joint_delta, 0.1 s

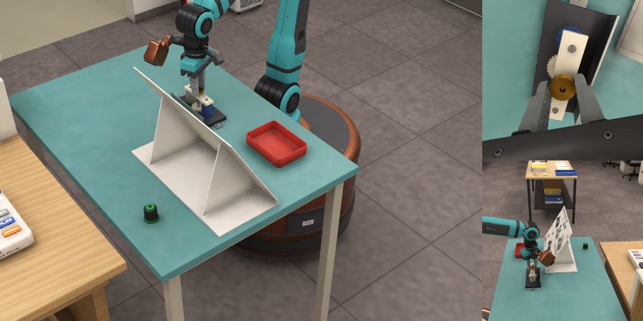R joints 11 -18 124 0 73 77, 456 -76 882, 0 0 -100, 100 3 0, 29. Base. Camera 1880 824 2012, -68 -36 -64, -47 89 -1

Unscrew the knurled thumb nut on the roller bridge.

R500500500500501340489 B500500500
